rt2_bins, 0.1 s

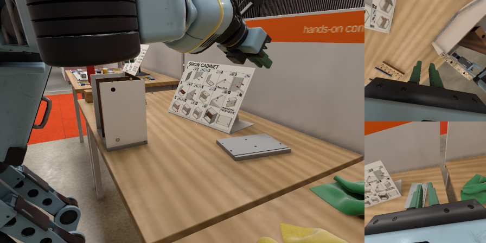R 594 -392 1083, 86 8 -50, 9 -100 0, 14. L 417 200 1051, 1 -1 -100, -90 -43 0, 20. Base. Camera 118 -834 1139, 45 83 -33, 88 -48 1

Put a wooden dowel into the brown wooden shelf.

0 128 128 128 128 128 128 223 133 145 121 129 128 122 209 128 128 128
